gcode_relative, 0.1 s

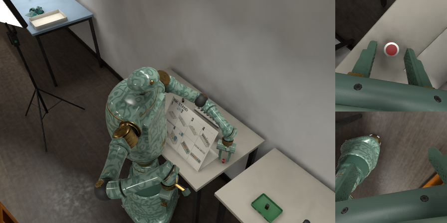R 352 -449 371, 0 0 -100, 0 -100 0, 110. L 512 100 35, 0 -27 -96, -100 3 0, 44. Base. Camera 601 -1051 1541, -27 67 -70, 94 34 -3

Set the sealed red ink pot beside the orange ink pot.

T2 G91 G1 X0.0 Y0.0 Z0.0 A0.0 B0.0 C0.0 S19.0
